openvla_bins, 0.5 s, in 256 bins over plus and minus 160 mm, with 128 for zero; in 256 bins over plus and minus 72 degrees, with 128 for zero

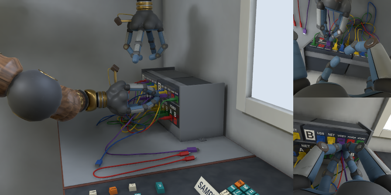R 29 -3 1136, 96 -5 26, 21 76 -62, 2, tips 0 -13 178, 11 0 177, -1 9 178, -10 1 178. L -3 -142 1158, 3 97 23, -97 -3 23, 24, tips 0 22 163, 146 0 158, 0 -22 162, -146 0 158. Base. Camera 1209, -3 -97 -23

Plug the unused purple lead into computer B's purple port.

136 127 130 128 127 128 0 128 128 128 128 128 128 128 128 128 128 128 128 128 128 128 128 128 128 31 128 128 128 128 128 128 128 128 128 128 128 128 128 128 128
